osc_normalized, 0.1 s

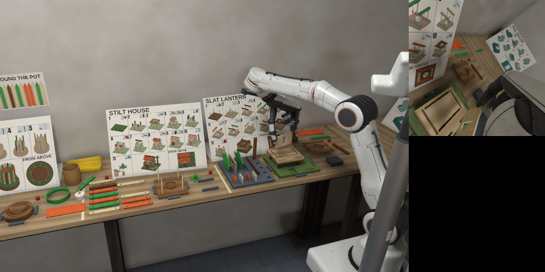R 593 85 176, -25 -7 -97, 27 -96 0, 58, tips 21 12 177, 21 119 178, 9 64 89, -14 60 79, -31 60 72. Base. Camera -592 793 871, 85 -25 -46, -29 -96 -1

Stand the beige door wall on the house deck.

[0.019, -0.052, -0.074, 0.003, -0.005, -0.112, 0.36, 0.000, 0.000, 0.000, 0.000, 0.000, 0.000, 0.000, 0.000, 0.000, 0.000, 0.000, 0.000, 0.000, 0.000, 0.000, 0.000, 0.000, 0.000]
